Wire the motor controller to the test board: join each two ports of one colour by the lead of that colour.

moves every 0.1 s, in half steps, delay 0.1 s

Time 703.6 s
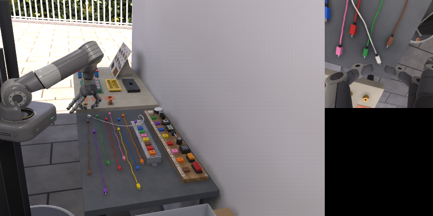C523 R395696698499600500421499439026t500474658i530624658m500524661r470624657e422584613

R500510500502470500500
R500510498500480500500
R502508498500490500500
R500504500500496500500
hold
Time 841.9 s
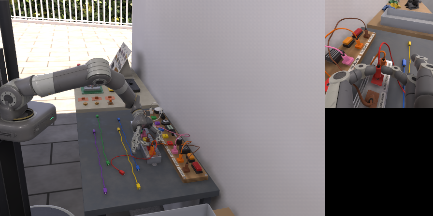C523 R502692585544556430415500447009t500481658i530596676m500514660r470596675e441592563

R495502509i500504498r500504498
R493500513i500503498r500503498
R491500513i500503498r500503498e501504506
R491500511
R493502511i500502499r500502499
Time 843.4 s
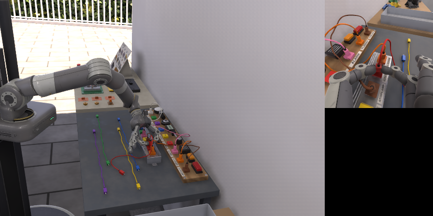C523 R500693590544556430415500447010t500481658i530604671m500514660r470604672e441593566

hold
Rr500501499
hold
Rt500504498i500502499m500493497r500502499
Rt500510494i500504498m500483490r500503498
R500502502t500518489i500501499m500472481r500501500
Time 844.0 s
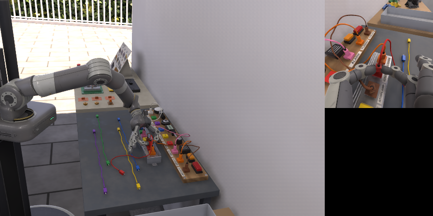C523 R500693589544556430415500447009t500481658i530605671m500514660r470605671e441593566

Rt500522486i500496502m500466474r500496502
R500504504i500494503r500493504
R500506502i500492504r500492504
R500510502i500493504r500493504
R500516500i500494503r500495503
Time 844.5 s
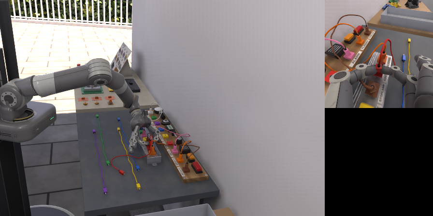C523 R500694590544556430415501447007t500483657i530601673m500513659r470601673e441593567

R502520500
R504520500
R504520498
R504518498
hold
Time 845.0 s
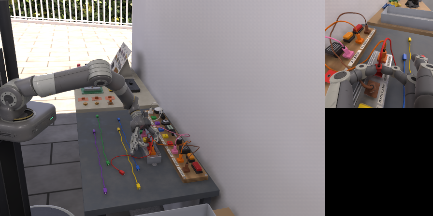C523 R500696590545556430416501446007t500483657i530596676m500514659r470596676e441594567

hold
R502512500e504510498
R500504500i500499500r500499500e502504498
R500500500
R500496500
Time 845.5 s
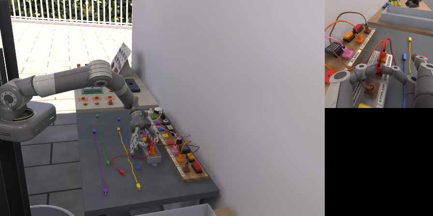C523 R500696590544557430416500447007t500483657i530595676m500514659r470596676e441594566

R500494500
hold
hold
hold
R500496500t500519488i500503499m500469478r500503499
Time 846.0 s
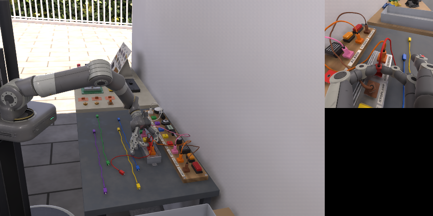C523 R500695590544557430415500447007t500483657i530594676m500513660r470595676e441594566

Rt500509494i500515493m500483489r500514493
Rt500497500i500518490m500502498r500523486
Rt500492501i500521487m500509500r500522486
Rt500492501i500516489m500510500r500516489
Rt500493501i500513490m500509501r500510492
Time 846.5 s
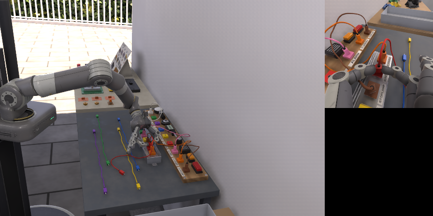C523 R500695590544556430415501447016t500479658i530615665m500518659r470618663e441594566

Rt500497500m500504500
Rm500500501
Rm500499500
Rt500501500
R497494506m500499500
R489482515
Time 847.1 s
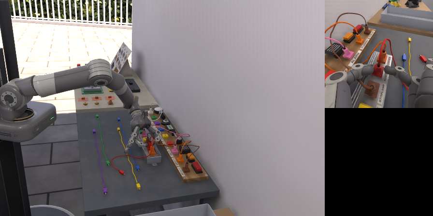C523 R500695590544556430415500447025t500475658i530625657m500523660r470624657e441594566

R482462524e491474511
R477442530502500502500e485460508
R477430526509494507500e480446478
R478426516520482516500e475436426
R480432504526466519500e463430395
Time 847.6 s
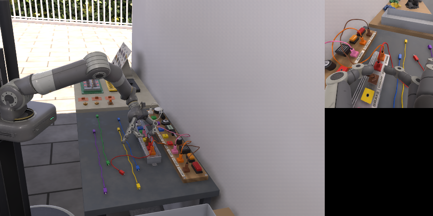C523 R495683596545560433417500445024t500475658i530625657m500522660r470625657e438584566

R483444496524452520500e445422391
R485456489518444520500e431420396
R486460483514440521500e422422401
R487466475512440523500e417432410
R487474473510444523500e425458411
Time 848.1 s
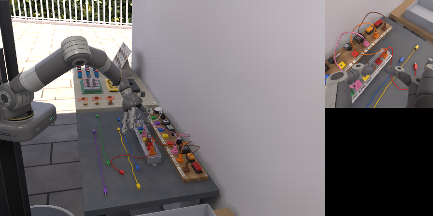C523 R491668596553579469450500414024t500475658i530625657m500522660r470625657e422563539

R487480473508448521500
R489484467506448521500
R488488463504448522500e465544393
R488492463502448522500e476558402
R486496463498446522500e484564417
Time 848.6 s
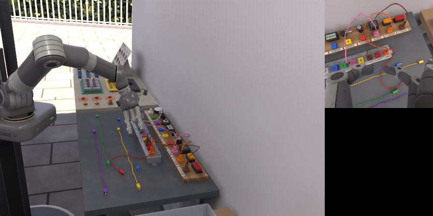C523 R486663589543590499499500400024t500475658i530625657m500522660r470625657e407563512

R486500463494444523500e491564435
R484504461492442523500e499562452
R484506461490442521500e507554467
R484508463488442521500e514544482
R484512463484440520500e520534496
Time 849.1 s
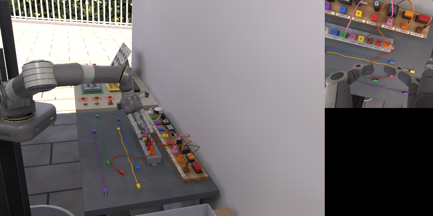C523 R481663578520597512551500414024t500475658i530625657m500522660r470625657e405579496

R484514465482440518500e520526504
R484516465483440514500e516522502
R484520465485440508500e512528495
R482522464488438503500e502538484
R482524466494436503500e493548473
